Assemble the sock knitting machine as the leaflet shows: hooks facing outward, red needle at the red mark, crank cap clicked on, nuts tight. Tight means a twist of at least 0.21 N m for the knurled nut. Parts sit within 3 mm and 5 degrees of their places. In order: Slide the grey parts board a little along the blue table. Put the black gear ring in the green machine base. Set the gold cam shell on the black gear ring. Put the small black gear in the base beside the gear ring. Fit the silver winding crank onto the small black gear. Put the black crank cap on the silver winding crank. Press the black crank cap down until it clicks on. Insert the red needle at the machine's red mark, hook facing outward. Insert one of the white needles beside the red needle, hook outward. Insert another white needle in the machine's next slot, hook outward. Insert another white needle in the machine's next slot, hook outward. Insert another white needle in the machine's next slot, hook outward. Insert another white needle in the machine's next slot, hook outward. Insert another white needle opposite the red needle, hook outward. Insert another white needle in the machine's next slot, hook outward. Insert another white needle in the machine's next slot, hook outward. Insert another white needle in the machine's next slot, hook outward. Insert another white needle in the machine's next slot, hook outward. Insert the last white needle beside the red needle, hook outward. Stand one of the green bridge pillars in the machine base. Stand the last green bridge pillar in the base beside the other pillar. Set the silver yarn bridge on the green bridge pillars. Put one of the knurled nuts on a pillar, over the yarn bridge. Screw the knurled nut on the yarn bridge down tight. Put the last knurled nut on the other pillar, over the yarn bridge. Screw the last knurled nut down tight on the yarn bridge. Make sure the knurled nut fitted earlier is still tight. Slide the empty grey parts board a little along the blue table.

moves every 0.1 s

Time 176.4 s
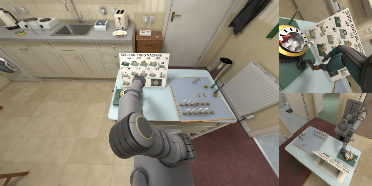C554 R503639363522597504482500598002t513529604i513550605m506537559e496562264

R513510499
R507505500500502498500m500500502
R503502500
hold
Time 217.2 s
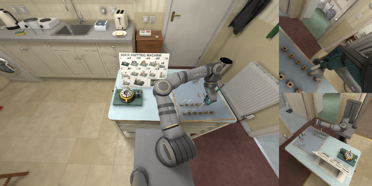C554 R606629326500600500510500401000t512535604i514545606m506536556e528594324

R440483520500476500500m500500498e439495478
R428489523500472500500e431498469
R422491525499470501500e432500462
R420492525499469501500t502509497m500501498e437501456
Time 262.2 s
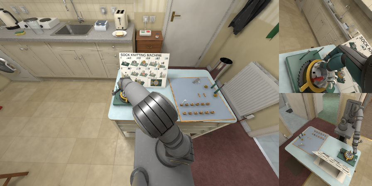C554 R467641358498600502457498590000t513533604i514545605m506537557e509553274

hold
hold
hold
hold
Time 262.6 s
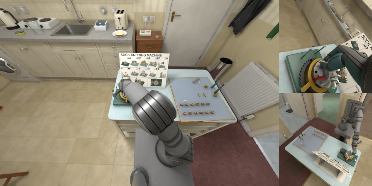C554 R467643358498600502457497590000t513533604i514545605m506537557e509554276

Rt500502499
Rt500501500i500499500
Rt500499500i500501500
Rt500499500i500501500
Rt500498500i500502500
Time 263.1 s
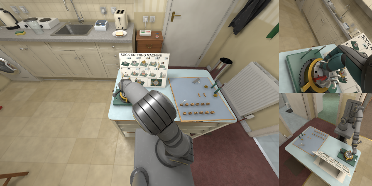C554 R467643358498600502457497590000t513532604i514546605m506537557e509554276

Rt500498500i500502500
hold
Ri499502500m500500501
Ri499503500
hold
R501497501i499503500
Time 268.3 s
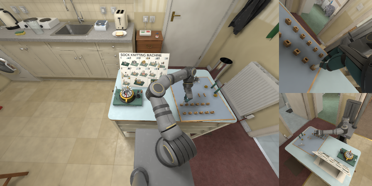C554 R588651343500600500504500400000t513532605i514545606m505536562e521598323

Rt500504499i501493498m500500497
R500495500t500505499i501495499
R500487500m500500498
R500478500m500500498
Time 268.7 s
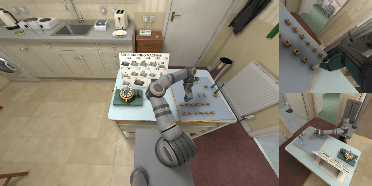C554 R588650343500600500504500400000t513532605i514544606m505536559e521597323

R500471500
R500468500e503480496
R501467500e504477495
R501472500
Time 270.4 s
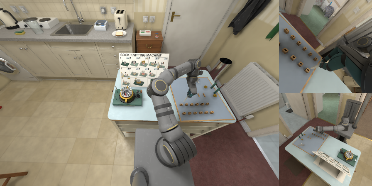C554 R588636343500600500504500400000t513531605i514544606m505536558e523589321

B498454501
B498446501
B498444501
B498449501
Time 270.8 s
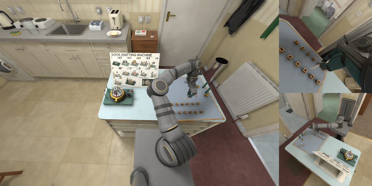C554 R588636343500600500504500400000t513531605i514544606m505536558e522589321

R499500501 B498460500
Rt501506498 B499475500
hold
hold
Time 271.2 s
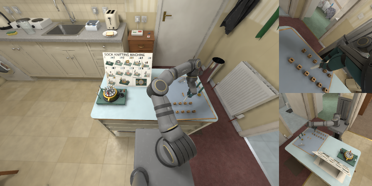C554 R587636343500600500504500400000t513532605i514544606m505536558e521589321

hold
hold
hold
R494499501500495500500
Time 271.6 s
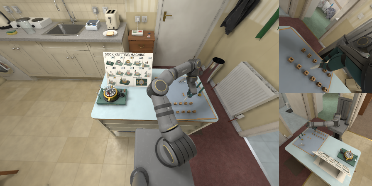C554 R588636343500600500504500400000t513532604i514544606m505536558e522589321

R487498501500490500500
R479496502500484500500
R473495502500479500500
R459493504500468500500
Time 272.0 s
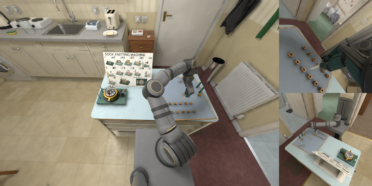C554 R582635344500600500519500402000t513532604i514544606m505536558e515588318

R444491505500457500500
R430488506500447500500e434486439
R422487506499442500500e438486427
R419487506499439500500t502506498i501495498m500501499e448486420
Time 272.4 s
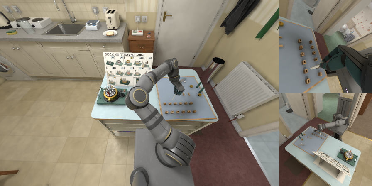C554 R562632346500600501567501425000t513532604i514544606m505536558e495583301

R418487506499438500500t502507498i501494498m500501498e461486417
R418487506500437500500t502508497i501493497
R418487507500437500500i501492497m500500498
R418487507500438500500t501509497m500500498
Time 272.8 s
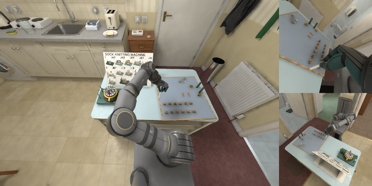C554 R535628348500600500599500487000t513533604i514543605m505537556e485578274

R418487507499438500500m500500498
R419487507499438501500m500501498
R419487507499438501500t501507498
R419487507500438501500t501508498
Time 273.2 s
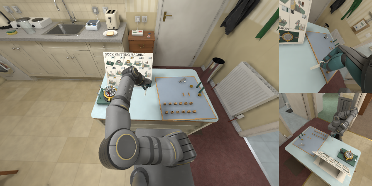C554 R509624350500600499584500554000t513533604i514544606m505538553e488571256

R418487507500437501500
R418487507500437501500e528472493
R418487508500437501500e529471507
R419487508500438501500
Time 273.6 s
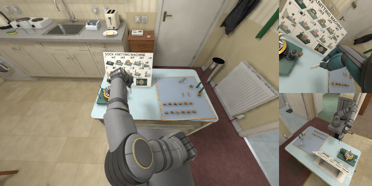C554 R482620353501600499528501596000t513533604i514544606m505538553e496562252

R419487508500438502500
R419486508500438502500
R421485508500439503500
R430487508501445503500
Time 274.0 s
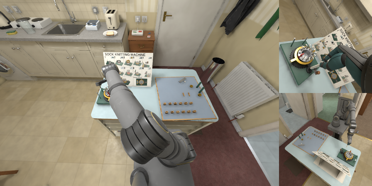C554 R455617355503600499460502592000t513533604i514544606m505538553e504555265

R442494507500454503500
R458513506500466503500e490514534
R472533505500477502500
R485545503500487502500
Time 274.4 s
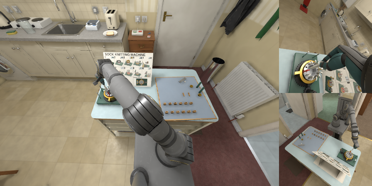C554 R438619356501600500424501565000t513533604i514544606m505538553e502559277

R494545502
R499531501499498501500
R501516501t501507498i501493498
Rt501504499i500496499m500499501
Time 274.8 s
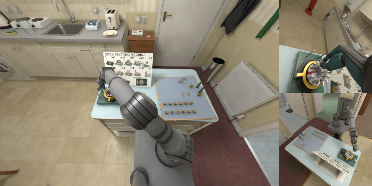C554 R436630357501600500421500561000t513533604i514544606m505538553e500561280

Rm500499502
Rm500499503
hold
hold
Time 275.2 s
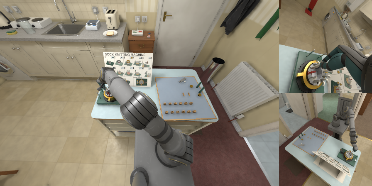C554 R436631357500600500421500561000t513532605i514544606m505537556e500562281

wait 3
R501500502
R500501503500499500500
R500502503
R500504502
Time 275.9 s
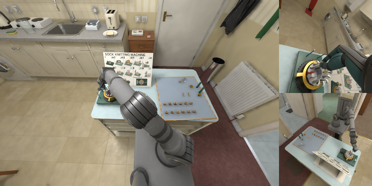C554 R436631357501600500420501561000t513532605i514544606m505537556e500562281

R500504500
R501504500
R501504500
R501504501
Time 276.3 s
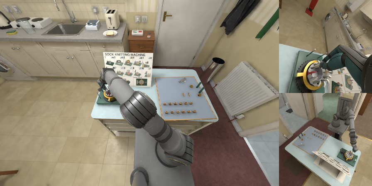C554 R436633357501600500420501560000t513532605i514544606m505537556e500562282

R501503500
hold
hold
hold
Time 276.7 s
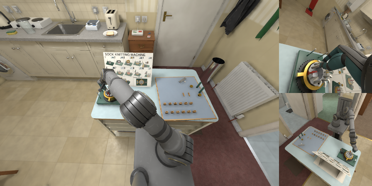C554 R436634357501600500420500560000t513532605i514544606m505537556e500563282

R501511500
R501522501
R501528501
R501525501
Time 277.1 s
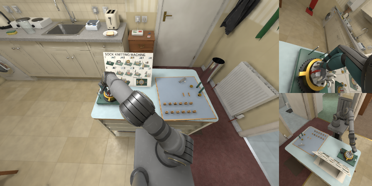C554 R436640357501600500420501560000t513532605i514544606m505537556e499564283

R501516500
hold
hold
hold
Rt500504499i501497499m500500501
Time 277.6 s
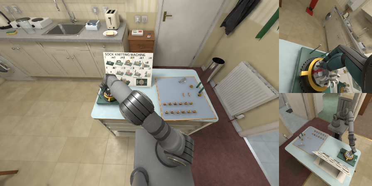C554 R436643357500600500420500560000t513532605i514544606m505537556e499565284

Rt500501500i500499500m500500501
Rt500499500i500501500m500500499
Rt500499500i499502501m500500499
Rt500499499i499503500
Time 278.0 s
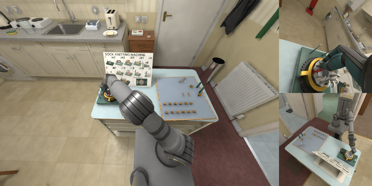C554 R436643357501600500420501560000t513530605i514544606m505537556e499565284

Rt500498499i499504500
Rt500496500i499507500m500500501
Rt500497500i499505500m500500502
Rm500501503
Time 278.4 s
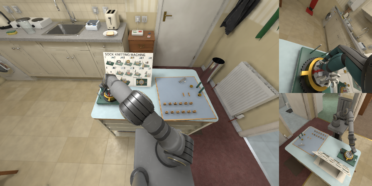C554 R436643357500600500420501560000t513529604i514546605m505537557e499565284

Ri499506501m500501503
R501498501m500500502
R501490501i499507501m500500502
R504481502500501500500
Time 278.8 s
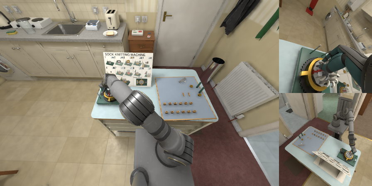C554 R436642357501600500420501560003t513528604i513550605m505538561e499565284

R516478503499504501500i499505501m500500501
R531482504498508501500t500501500i500502501
R553490506497512502500t500502500i500498500m500499501e524478491
R570496507497516503500e530476492
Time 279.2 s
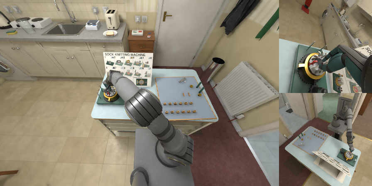C554 R447636359499600498426500567003t513528604i513552606m505537562e503560282

R581500508496519504500
R586502508496520504500
R588503509496520504500i500499500
R588503509496520505500
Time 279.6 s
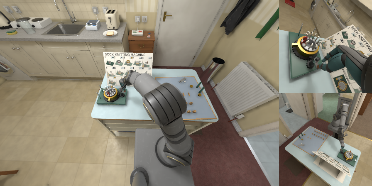C554 R474637361493600495443500582002t513529604i513550606m505537562e516552280

R588503508496520505500
R587503508497520505500
R587503508497521505500e525493497
R587503508498521505500
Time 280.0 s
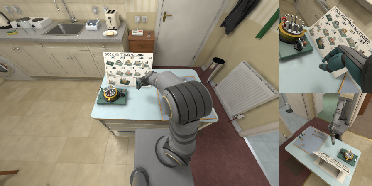C554 R502638364485599494463500593002t513529604i513550606m505537562e527548279

R587503508498520505500
R587503508498520505500
R587503508498520505500
R587504508499520505500
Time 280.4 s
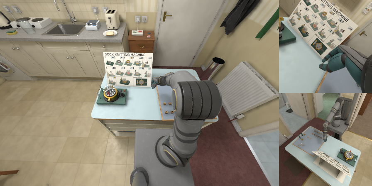C554 R529639366478597496485500599002t513529604i513550606m505537562e533547280

R587503508500521505500
R587503508500521506500e505509526
R587503508500521506500e505512531
R587503507500520506500e508516535
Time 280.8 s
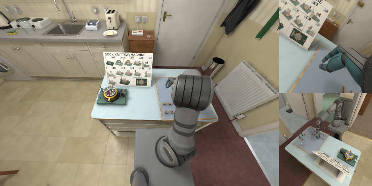C554 R557640369471596502509500600002t513529604i513550606m505537562e535550288

R586503507501520505500e514519536
R587503507502520505500e519521536
R586503507502521505500e524524536
R586503507502521505500
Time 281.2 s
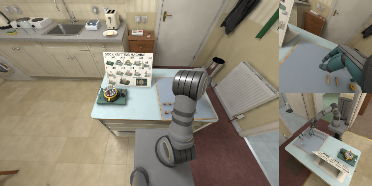C554 R585641371466594511531500595002t513529604i513550606m505537562e540556300

R586503507502521505500
R586503507503520505500
R586503507504520505500
R585504507504520505500e544536519
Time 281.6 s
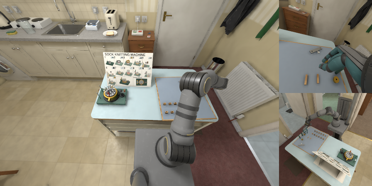C554 R613641374464591521551500586002t513529604i513550606m505537562e553566309

R581508507504520504500e544539515
R575513506503519503500
R556520505503514502500
R536523503502510501500
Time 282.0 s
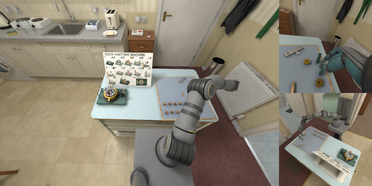C554 R636646375465589530566501575002t513529604i513550606m505537562e567579313

R517519502
hold
R502503501501501500500
hold
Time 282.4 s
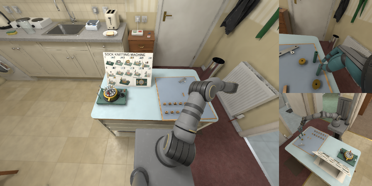C554 R639650376466588532569500572002t513529604i513550606m505537562e570583313

R500500501
hold
Rt500495500i500505500
Rt500491500i500509500
hold
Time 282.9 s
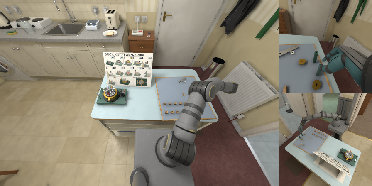C554 R639650376466588533569500572010t513523605i513555606m505537562e570583313

hold
hold
Rt500499500
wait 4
R500500500
hold
R500503500
R499508500
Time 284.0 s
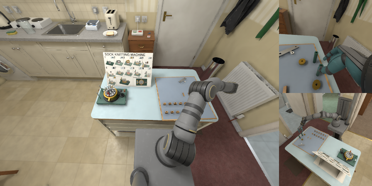C554 R639650376466588533569500572015t513520604i513559606m505537562e570583313

R499513499
R499515499
R499513499
R500508500
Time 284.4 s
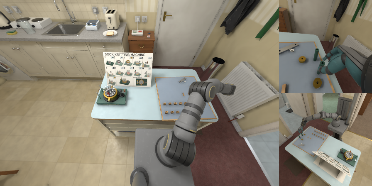C554 R639654376466588533569500572015t513520604i513559606m505537562e571584314

hold
hold
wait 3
R499500500
R498500500
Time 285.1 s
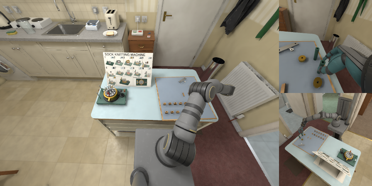C554 R639655376466588533569500572015t513520604i513559606m505537562e571585314

hold
hold
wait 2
Rt500505500i500494500
hold
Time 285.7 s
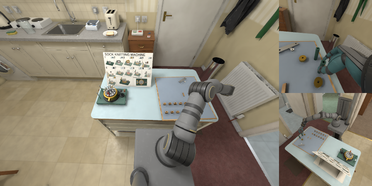C554 R638655376466588533569500572013t513521605i513557606m505537562e571585314

Rt500505500i500494500
Rt500504500i500495500
Rt500504500
Rt500501500i500497499
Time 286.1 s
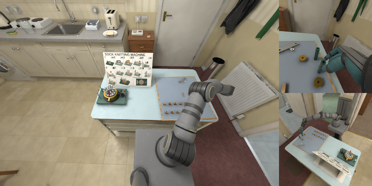C554 R638655376466588533569500572005t513526605i513552606m505537562e571585314

Rt500506498i501492497m500500499
Rt501511496i502487495m500500497
R500495500t501514495i502487495
R500486500t501514495i502487495m500500497
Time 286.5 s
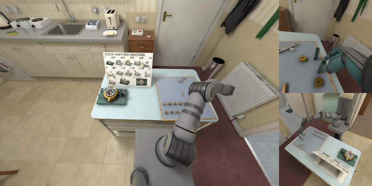C554 R638655376466588533569500572003t513527604i513549605m505537559e571585314

R495479500500499500500t501514495i502486495m500500497
R486476500500498500500
R470478500500496500500t502514495i503485494m500500497e476477499
R450481500500493500500e465470498
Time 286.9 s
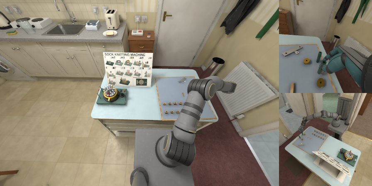C554 R633648376465588532567500574003t513527604i514549605m505537556e567579313

R434485500500491500500t502515495i503484494m500500498
R424487500500490500500m500500498
R419489500499489500500m500500498
R417489500499489500500m500501498
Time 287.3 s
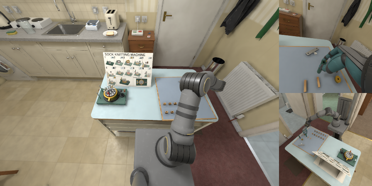C554 R609644376463588528559499581003t513527604i515549605m505537554e553568310

R417489500499489501500e460468475
R417489499500489501500e464471471
R417489499500489501500
R417489499500488500500
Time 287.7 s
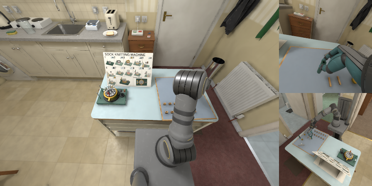C554 R582640376460588524549499587004t513527604i515549605m505538553e541557301

R418489500499488500500
R418489500499489500500
R418489500499489501500
R418488500500489501500
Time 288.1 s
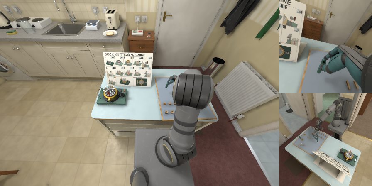C554 R555636376457588518538499593004t513527604i515549605m505538553e536550289

R418488500500489501500
R418488500500489500500
R418489500500489500500t503515495i501485494
R419489500500489500500
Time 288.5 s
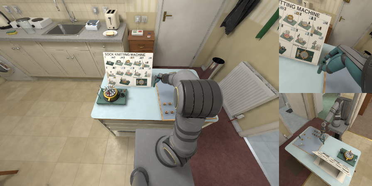C554 R528633376455589513526499596004t513527604i513549605m505538553e534547282

R419488500500489501500e485499493
R419488500500489501500
R418488500500489501500
R418488500500489500500
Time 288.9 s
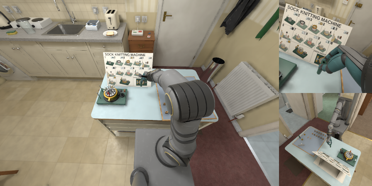C554 R501629376454588507514500599004t514527604i513549605m505538553e529548280

R418488500500489500500
R418488500500489500500
R418488499500490501500
R418488500500490501500e461517502
